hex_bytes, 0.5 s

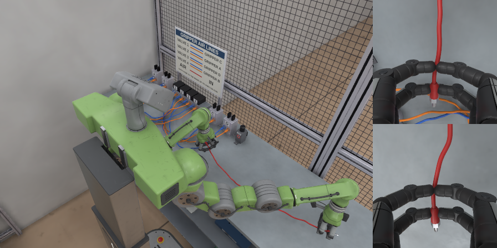R 586 1133 556, -9 98 -19, 45 21 87, 0, tips 19 -8 130, 18 6 130, -18 11 128, -18 -12 129. L 127 1134 1035, 20 98 9, -90 21 -38, 0, tips 18 8 129, 18 -7 129, -18 -12 129, -18 11 128. Base. Camera 1217, 0 68 73, 100 -1 0

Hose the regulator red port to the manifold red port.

8C66BA72A9F46F94B9FFF8008008008008008008008008008008008008637FF6E39DF905B57FFF800800800800800800800800800800800800800800800
